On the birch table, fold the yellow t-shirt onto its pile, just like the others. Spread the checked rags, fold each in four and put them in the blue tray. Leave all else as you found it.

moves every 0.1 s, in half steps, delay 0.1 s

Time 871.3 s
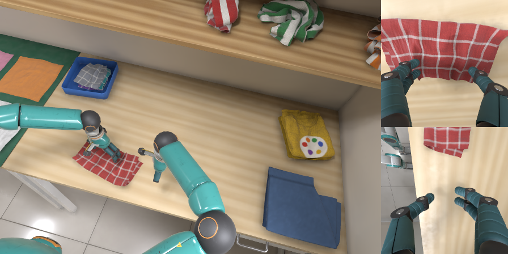C558 R487729350487599508522495598039t500471646i512528647m488527646e524654279 L427751375501600500411501545090t500553647i512447648m488446648e361665353

L501500491t500497499i500498499m500498499e503492497
L504500492t500494500i500505500m500504500e505492496
L503502491t500503500i500503500m500503500
L501502491t500495500i500510500m500508500
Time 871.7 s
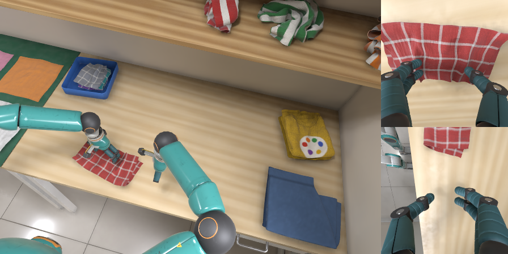C558 R487729350487599508522495598039t500471646i512528647m488527646e524654279 L428751374501600500411501545080t500547646i512450647m488450647e362664353

L501502491t500499500i500502500m500502500
L502500493t500488499i500508499m500508499
L502500493t500497500i500505500m500504500
L502502493t500493500m500505500
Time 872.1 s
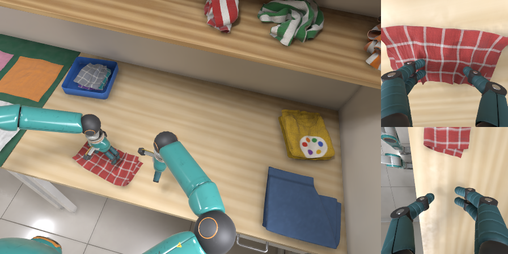C558 R487729350487599508522495598039t500471646i512528647m488527646e524654279 L428752372501600500411501545071t500544646i512456647m488456647e362664353

L500502494i500505500m500505500
L501502496t500496500m500504500
L501502496t500487498i500511499m500511499
Lt500497500i500502500m500502500
